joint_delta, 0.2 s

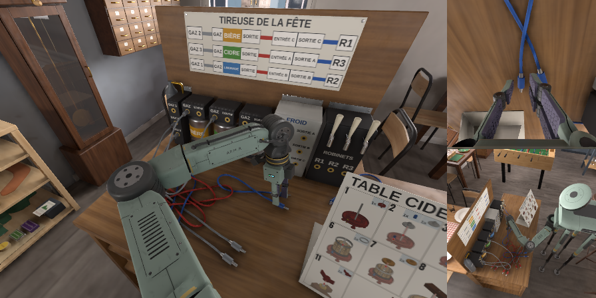R joints -64 88 82 112 -101 -91 53, 668 16 46, -5 -20 -98, 98 -21 0, 30. Torso joints 602. Base. Camera 235 33 563, 72 30 -63, 38 -92 0

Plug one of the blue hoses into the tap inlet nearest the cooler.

R496484517504521509504500 B500500500
